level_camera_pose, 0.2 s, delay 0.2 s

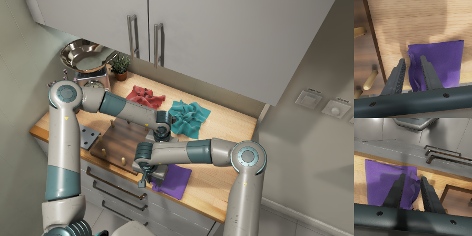R -30 1049 459, 10 99 5, -94 8 35, 36. L 1 1049 555, 3 99 -10, 94 -7 -34, 36. Base. Camera 1092, 5 79 61, 100 -6 0
R493762365510599505406508535036 L500762389503599490594493466036 B500500500

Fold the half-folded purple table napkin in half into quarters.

R492761365506600507406504535036 L501761389499600491594497466036
